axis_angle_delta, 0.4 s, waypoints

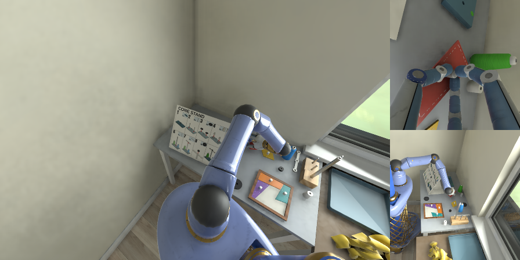R 236 -535 61, 76 -18 -62, 11 -91 39, 9, tips 0 -13 147, 7 4 144, -14 7 147. Base. Camera 1 103 822, 52 -40 -76, -62 -79 0

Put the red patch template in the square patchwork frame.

position: -4.2 1.1 0.5; rotation: -0.03 0.05 -1.00 17.7; gripper: 0.0; thumb: 0.0 0.4 -0.2; index: 0.0 -0.1 0.0; middle: 0.4 -0.5 -0.2
base: 0.0 0.0 0.0
